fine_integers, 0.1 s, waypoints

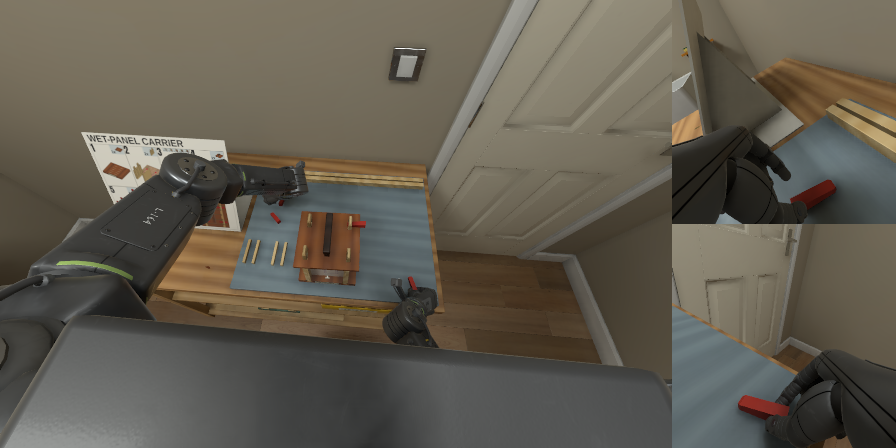R 327 -205 32, 49 11 -87, 21 -98 0, 1, tips 13 30 105, 13 50 105, 6 37 54, -8 34 49, -18 34 45. L 602 246 57, 27 -3 -96, -9 -100 1, 14, tips 13 -21 104, 13 -57 105, 6 -36 62, -8 -34 55, -18 -32 49. Base. Head 5 60. Camera 120 6 741, 50 4 -87, 9 -100 0
32689,-20501,3221,-29635,-3185,-7911,130,1276,2962,10472,1316,4975,10518,569,3730,5443,-802,3419,4931,-1799,3393,4488,60232,24561,5740,30904,-1389,4215,1355,1290,-2055,10409,1274,-5712,10541,559,-3627,6184,-809,-3362,5521,-1798,-3223,4947,0,0,0,879,10461

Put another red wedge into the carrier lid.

33355,-18352,8586,-28580,-6409,-7594,62,1376,3562,10372,1416,4475,10418,562,3640,5533,-902,3519,4932,-1782,3417,4471,60184,24542,5772,30905,-1390,4218,1256,1303,-2050,10406,1307,-5686,10515,554,-3650,6143,-816,-3435,5431,-1747,-3213,4769,-18,-26,1,839,10424
